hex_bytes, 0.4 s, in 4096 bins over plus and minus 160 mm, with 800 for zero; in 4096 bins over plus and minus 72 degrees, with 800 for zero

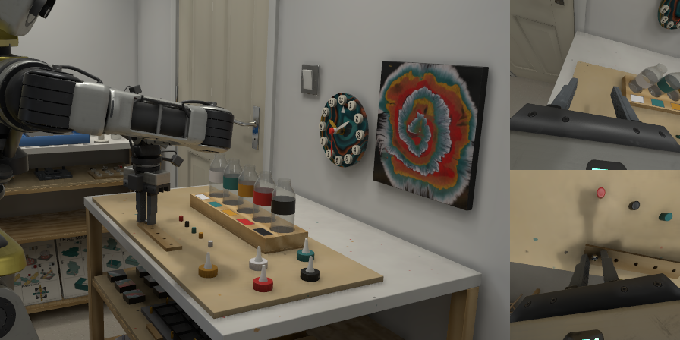R -245 415 1329, -1 100 0, 81 0 -59, 22. L -259 274 1606, 71 57 40, 49 0 -87, 62. Base. Camera 448, 1 21 98, 100 -3 0

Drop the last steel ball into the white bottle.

7FF7FF805800800800EEC8008008008008008006FA800800800
